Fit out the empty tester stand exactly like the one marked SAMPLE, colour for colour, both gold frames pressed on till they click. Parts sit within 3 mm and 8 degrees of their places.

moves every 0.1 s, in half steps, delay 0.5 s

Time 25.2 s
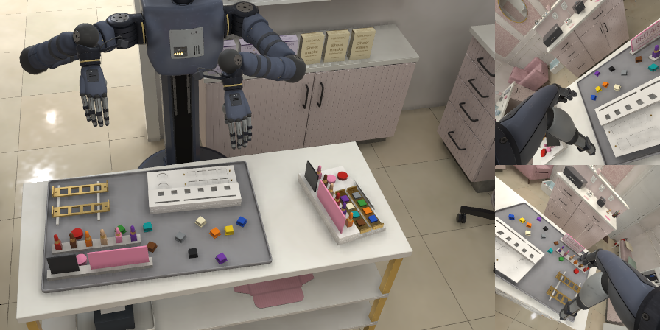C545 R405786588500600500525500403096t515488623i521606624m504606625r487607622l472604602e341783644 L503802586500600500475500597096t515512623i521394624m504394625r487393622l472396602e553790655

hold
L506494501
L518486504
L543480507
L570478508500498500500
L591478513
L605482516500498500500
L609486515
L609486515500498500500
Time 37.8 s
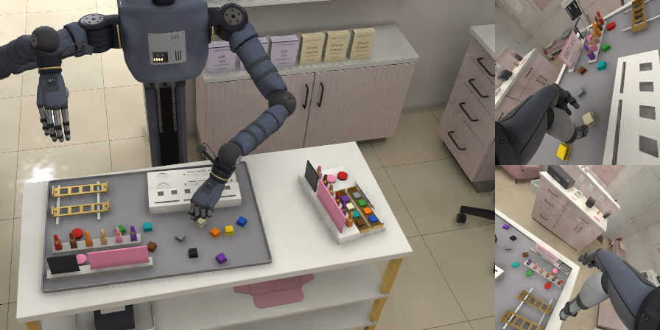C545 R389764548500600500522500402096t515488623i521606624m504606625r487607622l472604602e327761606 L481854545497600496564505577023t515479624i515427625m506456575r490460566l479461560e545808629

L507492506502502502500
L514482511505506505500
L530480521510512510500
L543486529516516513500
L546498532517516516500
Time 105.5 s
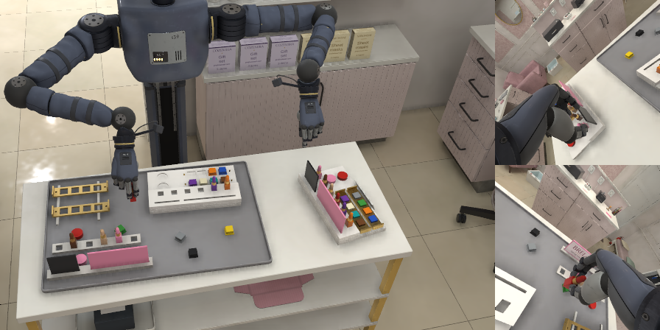C545 R434830548496600493517494402013t515532624i524559625m506560625r490542556l478542551e352773586 L562817597500600499488501599021t515478624i515428625m506457574r490460566l479461560e581765699

R593514554498502502500
R591516554498502502500e613508497
R582518548498500502500e602492501
R568520537496500501500
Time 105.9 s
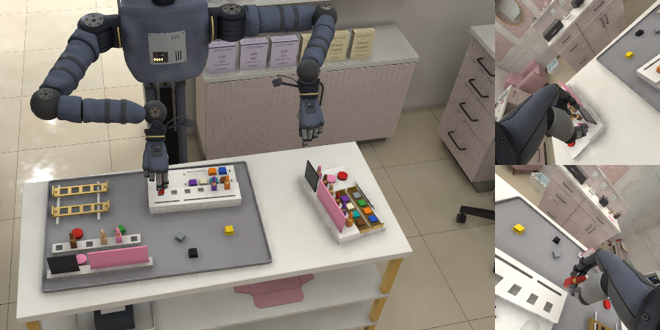C545 R455832560493599491517492402013t515532624i524559625m506560625r490542556l478542551e373776579 L562817597500600499488501599021t515478624i515428625m506457574r490460566l479461560e581765699

R542522523
R518522512
R504512503
R500504500
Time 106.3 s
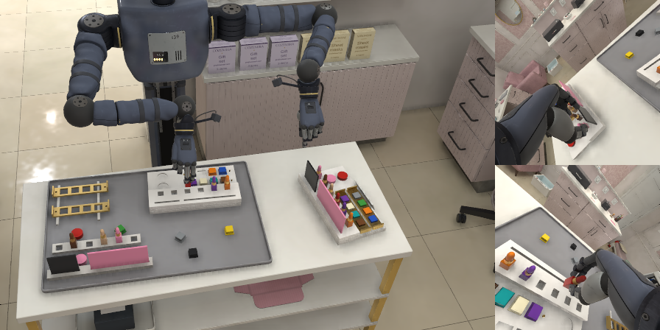C545 R474836571492599489516491402013t515532624i524559625m506560625r490542556l478542551e397778577 L562817597500600499488501599021t515478624i515428625m506457574r490460566l479461560e581765699

Rt503513497m500493497r499501500
hold
R500502502
R498518500500506502500
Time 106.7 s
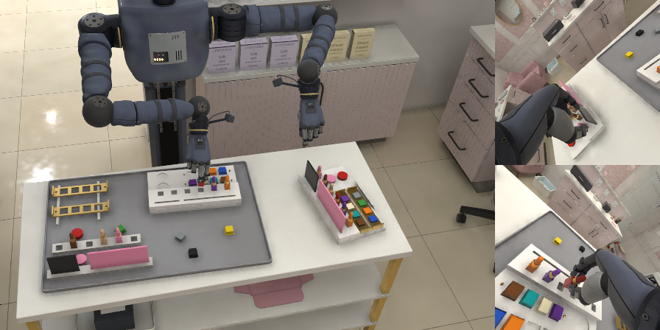C545 R480840574491599488516489402013t515532624i524559625m506560625r490542556l478542551e404780579 L562817597500600499488501599021t515478624i515428625m506457574r490460566l479461560e581765699

R498532500500510502500
R500530500500508502500
R502516500
R504506503
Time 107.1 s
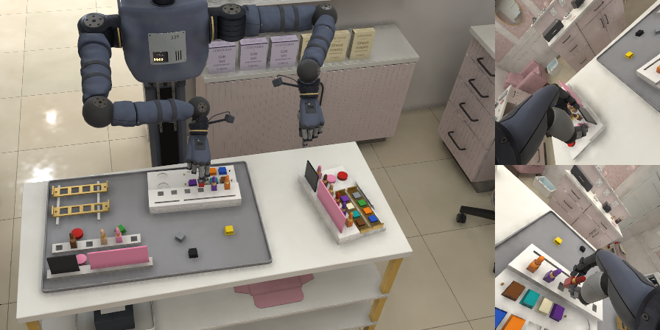C545 R480840574492599488516489402013t516531624i524559625m507560625r490543556l478542551e404780579 L562817597500600499488501599021t515478624i515428625m506457574r490460566l479461560e581765699

R503502505500500498500
R498506500508498493500
R493510494517498487500
R492514490517500487500t501514496i498493498
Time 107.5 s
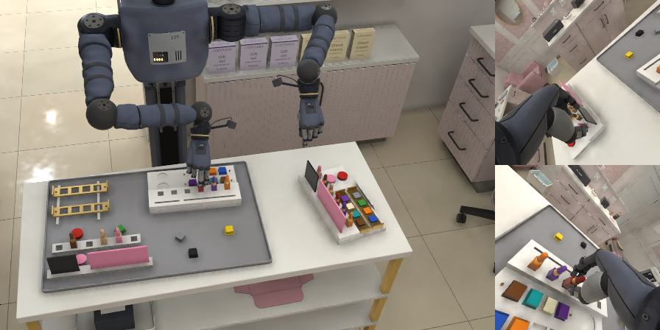C545 R480846574490599488511489401013t516531624i524559625m507560625r490543556l478542551e407783580 L562817597500600499488501599021t515478624i515428625m506457574r490460566l479461560e581765699

R493516492512500490500
R497510495507500495500
hold
R500500500
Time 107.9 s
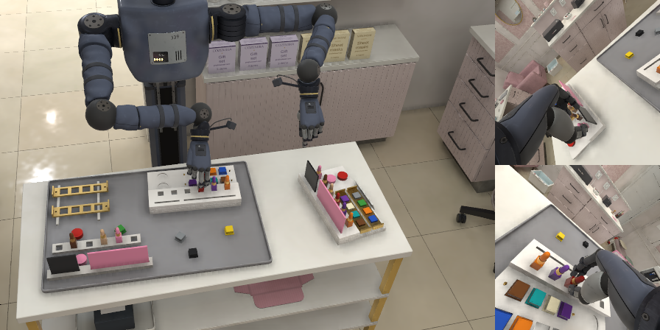C545 R480847574494600494511494401013t516531624i524559625m507560625r490543556l478542551e403784579 L562817597500600499488501599021t515478624i515428625m506457574r490460566l479461560e581765699

hold
Rt501511497i499495498m499496498
Rt500504499i500498499m500498499
Rt500499500i500501500m500501500
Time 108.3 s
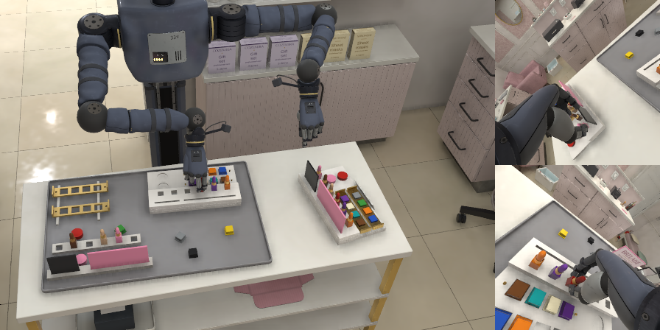C545 R479849573499600500511500401013t515531624i523559625m507560625r490543556l478542551e400786579 L562817597500600499488501599021t515478624i515428625m506456574r490460566l479461560e581765699

R500498500t500498500i500502500m500502500
R500496500t500497500i500503500m500503500
R500490500t500496500i500504500m500504500
R500480500t500494500i500509500m500508500r500499502l500499504
